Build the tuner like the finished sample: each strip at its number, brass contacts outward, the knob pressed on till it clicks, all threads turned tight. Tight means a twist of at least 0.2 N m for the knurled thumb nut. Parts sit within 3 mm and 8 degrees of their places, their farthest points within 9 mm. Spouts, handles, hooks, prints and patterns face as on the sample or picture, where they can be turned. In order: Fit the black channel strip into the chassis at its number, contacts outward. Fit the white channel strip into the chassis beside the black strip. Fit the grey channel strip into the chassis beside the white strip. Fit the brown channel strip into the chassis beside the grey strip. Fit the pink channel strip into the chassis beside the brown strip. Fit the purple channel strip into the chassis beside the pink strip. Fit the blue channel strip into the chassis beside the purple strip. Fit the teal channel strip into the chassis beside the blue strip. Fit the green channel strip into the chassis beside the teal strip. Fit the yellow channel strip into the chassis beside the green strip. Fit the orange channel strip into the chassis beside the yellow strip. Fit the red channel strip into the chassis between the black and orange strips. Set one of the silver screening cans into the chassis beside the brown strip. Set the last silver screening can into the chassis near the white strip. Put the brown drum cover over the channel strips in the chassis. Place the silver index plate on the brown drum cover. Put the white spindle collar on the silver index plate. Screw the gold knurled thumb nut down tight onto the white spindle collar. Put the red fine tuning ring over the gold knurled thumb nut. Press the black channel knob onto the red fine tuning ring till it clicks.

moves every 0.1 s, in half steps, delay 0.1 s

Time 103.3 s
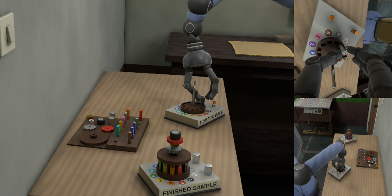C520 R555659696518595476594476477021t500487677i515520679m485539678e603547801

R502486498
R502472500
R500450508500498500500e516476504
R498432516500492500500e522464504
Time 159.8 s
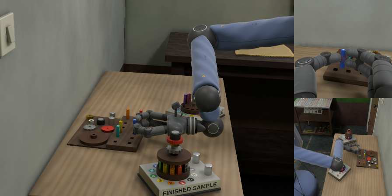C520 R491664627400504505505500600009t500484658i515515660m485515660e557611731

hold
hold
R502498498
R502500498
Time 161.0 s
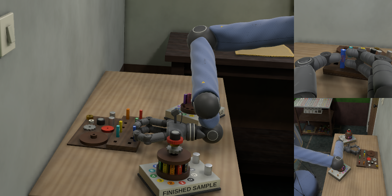C520 R491670627400505504504500600009t500484658i515515660m485515660e556610728

hold
Rt500502499i500499499m500499499
Rt500501499i500500501m500501500
Rt500499499i500502501m500502500
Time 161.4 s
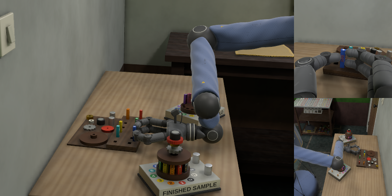C520 R491670627400505504504500600009t500483659i515515659m485515659e556611728

Rt500497499i500503500m500503500
Rt500496499i500505500m500504500
Rt500493500i500507500m500507500
hold
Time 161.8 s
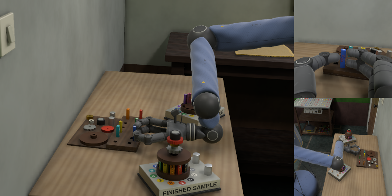C520 R491670627400505504504500600016t500480658i515518659m485518660e556611728

hold
Rt500498500
Ri500501500
hold
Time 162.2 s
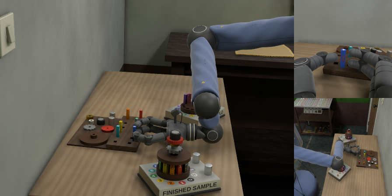C520 R491670627400505504504500600026t500475658i515523660m485523660e556611728

hold
hold
hold
hold
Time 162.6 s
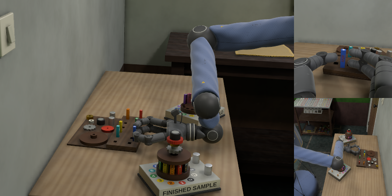C520 R491670627400505504504500600026t500475658i515523660m485524660e556611728

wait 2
R502486498
R502472498
R504452498
R506440500502496500500
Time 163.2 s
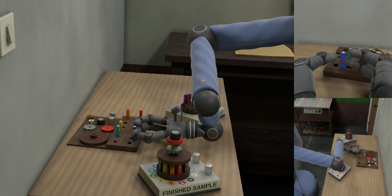C520 R491667627400505504504500600026t500475658i515524660m485524660e557610730

R506450502516488486500e492418526
R504466500530482472500e490382520
R504478498536482468500e490374496
R502484498540484468500e492360480
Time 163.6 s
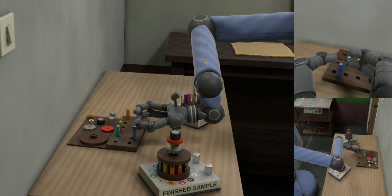C520 R492658628401515498496489599026t500475658i515524660m485524660e556598736

R502486498542484467500
R504484498548484463500
R504482498553484457500
R502482498553484455500
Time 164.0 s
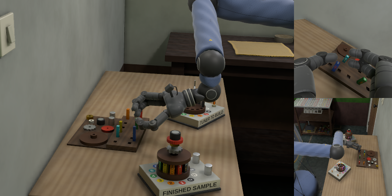C520 R492656628408540494478462590026t500475658i515524660m485524660e555570731

R502484496553486453500e506428460
R502486496551490451500e509402424
R502486494549492451500e517382396
R502484494543496449500e517410398
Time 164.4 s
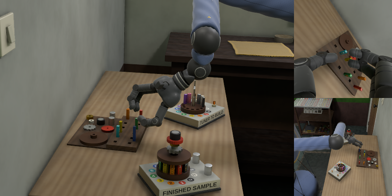C520 R492654628427568507452442566026t500475658i515524660m485524660e557550721

R502488496537500444500e513444400
R500496498527504442500e509470406
R498500498519508440500
R500506498511508444500e497518412
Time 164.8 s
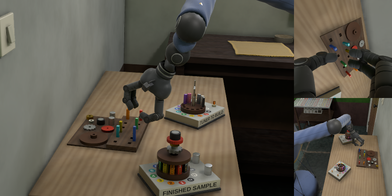C520 R493653629458587527429450550026t500475658i515524660m485524660e560534699

R500508498503508450500e505506418
R500508498500508464500e505506432
R500508498498506480500e501510454
R502506498500502492500
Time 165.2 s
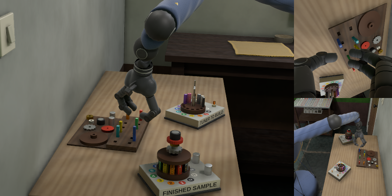C520 R493655629494595532418477553026t500475658i515524660m485524660e561535683

R502502500500500498500
hold
hold
Rt500500504i500497501m500497501
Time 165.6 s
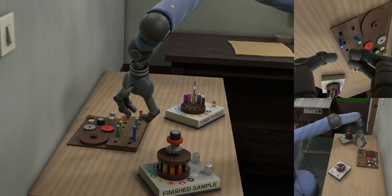C520 R493656629498595531418480554026t500475658i515524660m485524660e561536681

Rt500503503
Rt500503503i500497501m500497501
Rt500503503i500497501m500497501
Rt500503503i500497501m500498501
Rt500503503i500497501m500499501
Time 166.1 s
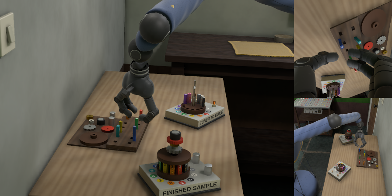C520 R493656629498595531418480554021t500477662i515520661m485520661e561536681

Rt500503503i500497501m500500502
Rt500504502i500497501
Rt500505501i500497501m500501502
Rt500505500i500497501m500501502
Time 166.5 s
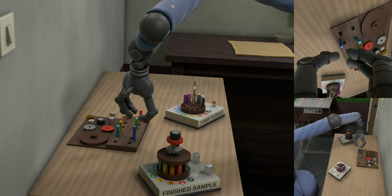C520 R493656629498595531418480554015t500481666i515517662m485520663e561536681

Rt500506500i500497501m500501502
Rt500506500i500497501m500501502
Rt500506500i500497501m500497501
Rt500506499i500497501m500502502
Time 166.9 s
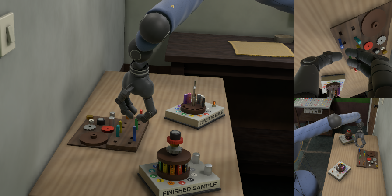C520 R493656629498595531418480554007t500488666i515514664m485521665e561536681

Rt500507499i500497501m500503502
Rt500505499i500497501m500504502
Ri500497501m500503502
Rt500501500i500497501m500502502
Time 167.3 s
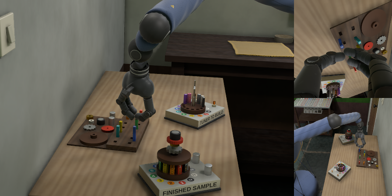C520 R493656629498595531418480554000t500495665i515511665m485523667e561536681

Ri500498501m500502502
Ri500499501m500502502
Ri500500502m500502502
Rt500501500m500502502
Ri500500502m500502502
Ri500501502m500503502
Rt500500501
Rt500499502i500499501m500503501
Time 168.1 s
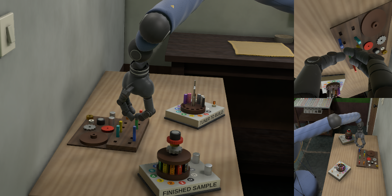C520 R493656629498595531418480554002t500496666i515510669m485529673e561536681

Rt500497504i500502502m500503502
hold
Rt500497503i500503502
Rt500497503i500503502m500502501
Rt500497503m500502501
Rt500497503i500502502m500502501
Rt500497503i500502502m500502502
Rt500497503
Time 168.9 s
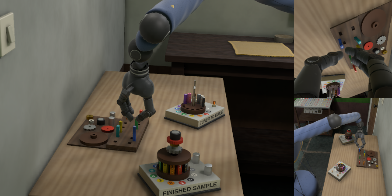C520 R493656629498595531418480554013t500489674i515515674m485534676e561536681

Ri500502502m500502501
Ri500502502m500503501
Ri500502502
Ri500502502m500502501
R502498498i500502502
R502506498i500502501e498508488
R502518498e500506482
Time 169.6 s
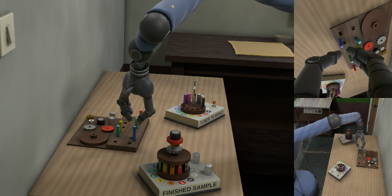C520 R493656629498595531418480554020t500486677i515519677m485538678e561536681

R502526500502502500500e502506476
R502528500e504504474
R502524500e504502478
R502516498e502504484
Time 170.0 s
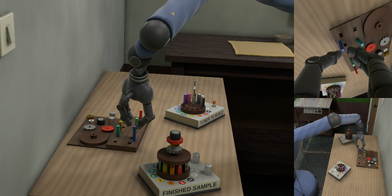C520 R493662629498595532418480554021t500486677i515520678m485539678e561535677

Re500504492
hold
R502498500
hold
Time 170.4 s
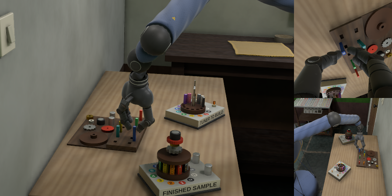C520 R493664629498595532418480554021t500486677i515520678m485539678e562535676

hold
hold
Rt500502500i500497501
hold
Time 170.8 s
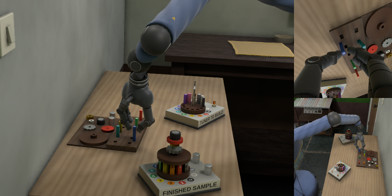C520 R493664629498595532418480554021t500486677i515520678m485539678e562535676

Ri500497501
Ri500496500
Ri500496500
Ri500495499
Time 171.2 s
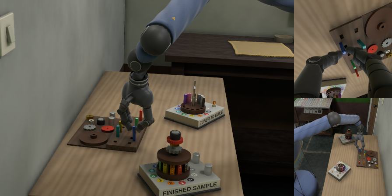C520 R493664629498595532418480554017t500488677i515516679m485539678e562535676

Ri500495499
Ri500495499
Ri500495499
Ri500495499
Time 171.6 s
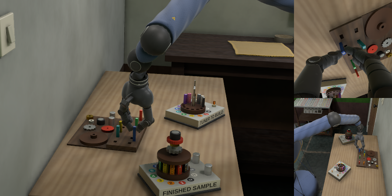C520 R493664629498595532418480554016t500488677i515513679m485539678e562535676

Rt500501499i500494499
Ri500494498
R502496498t500503498i500494498
R502486498e504496492
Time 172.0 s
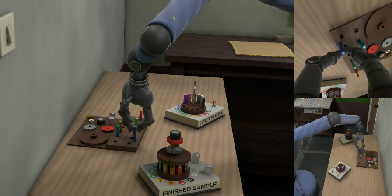C520 R493664629498595532418480554016t500487677i515511679m485539678e562535676

R504472500e512478486
R506454502e520462486
R508440508e520458498
R518440524500502500500e514460524
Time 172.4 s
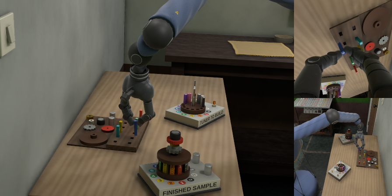C520 R493657629498595532418480554015t500487676i515511679m485539678e565529674

R531446546500504500500e513456550
R547458569498506500500
R559466589498506500500
R565474599500508498500
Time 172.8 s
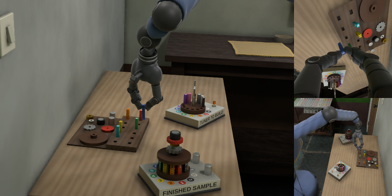C520 R501647641498595532420480557015t500487676i515511679m485539678e569517686

R567482599500508498500
R569488601500508498500
R569492601502508500500
R567498601502508500500e527482600
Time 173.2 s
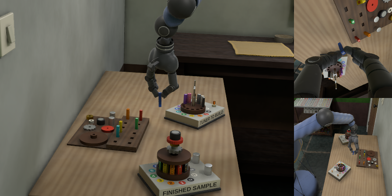C520 R516644663499595531424480561015t500487676i515511679m485539678e574509712

R567504599500508498500e527488596
R565512597500508498500
R559518591
R547524573502504498500
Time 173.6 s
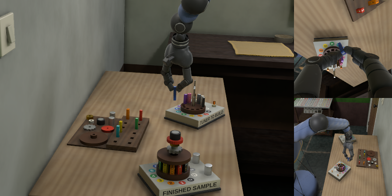C520 R530646685501595531427479565015t500487676i515511679m485539678e581505734

R535526554
R522522532
R514516518
hold
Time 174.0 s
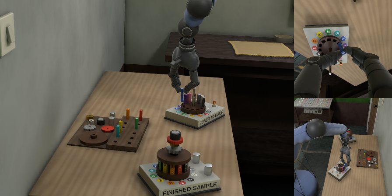C520 R537651695502595531428480566015t500487676i515511679m485539678e584508746

R504500500
hold
hold
R504502498500502504500
R508508498502502506500
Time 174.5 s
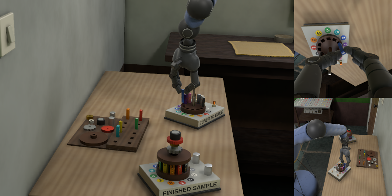C520 R538652697502595531428479566015t500487676i515511679m485539678e584508747

R510512498502500508500
R510512496502500506500
R506514498
R502516498500500502500
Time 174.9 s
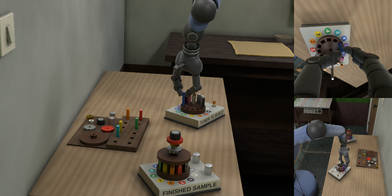C520 R539655696498594533429475566015t500487676i515511679m485539678e583509747

R502514498
R502510498
R502504498e496504496
R502500498
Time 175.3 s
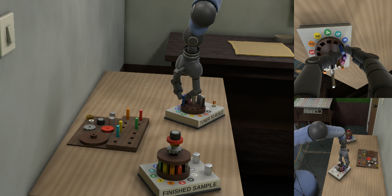C520 R539659696497595532430475566015t500487676i515511679m485539678e581512747

hold
hold
R502498500t500498501i500503500
Rt500497501
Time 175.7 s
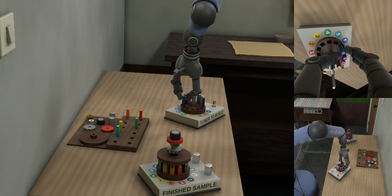C520 R539659696497595532430475566015t500487676i515511679m485539678e581511746

Rt500496501i500503499
Ri500503499
Ri500503500
Ri500505501
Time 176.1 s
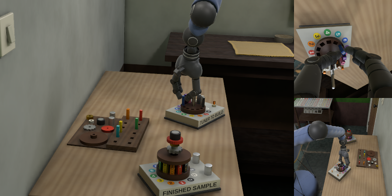C520 R539659697497595532430475566019t500485677i515515678m485539678e581511746

Rt500499501
hold
Rt500500501
hold
Rt500501500
Rt500501499
R502496498
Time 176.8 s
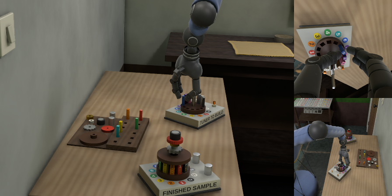C520 R539659696497595532430475567020t500486677i515519679m485539678e581511746

R502486498t500500498
R500474496t500499499
R492458482500504500500t500499500i500501500
R478448464500510500500
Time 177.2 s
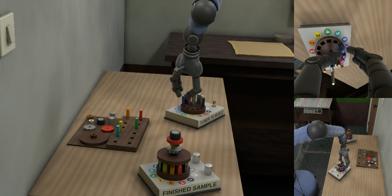C520 R539656696497595532430475566020t500487676i515519679m485539678e583510746

R459452444500536500500t500500501i500501499
R445466435500562498500i500501499
R439478435500580498500e455534431
R441486441500586498500e465522424
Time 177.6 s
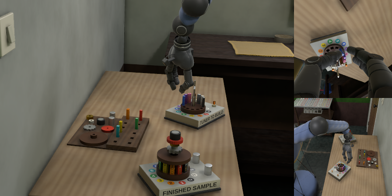C520 R531647686506595532449476583021t500486676i515520678m485539678e579509737

R443490445500590498500e467530438
R445492445498590500500e467538454
R443498447498590500500e470542468
R443498449498588500500
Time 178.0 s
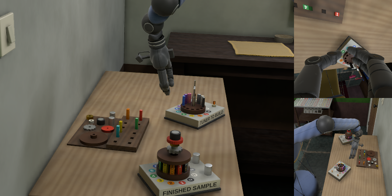C520 R518645674526595520512476596021t500486677i515520678m485539678e572515724

R443500449498588502500
R443502449498588502500
R443504449498590502500
R445506449498590502500
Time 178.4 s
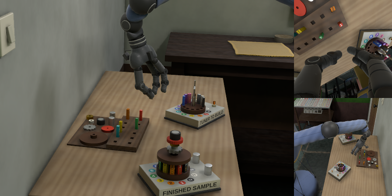C520 R505646662532595499569477568021t500486677i515520678m485539678e565528725

R447506449498590502500
R447508449498590504500
R447510447498590504500
R447512447498588504500e490568534
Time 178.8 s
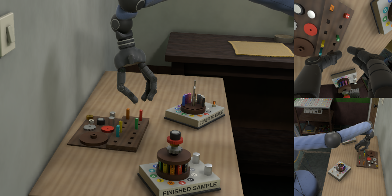C520 R492648650523595479597478509021t500486677i515520678m485539678e561544733

R447520445498584504500e490562520
R449526447498576504500
R459534454498552504500
R472540466500526504500
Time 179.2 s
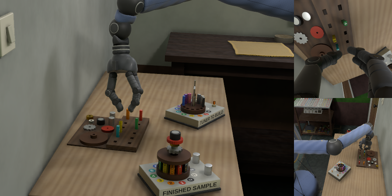C520 R480653639506595470584479450021t500486677i515520678m485538678e559556737

R486536480500510504500
R496524490
R500510498
R502500498
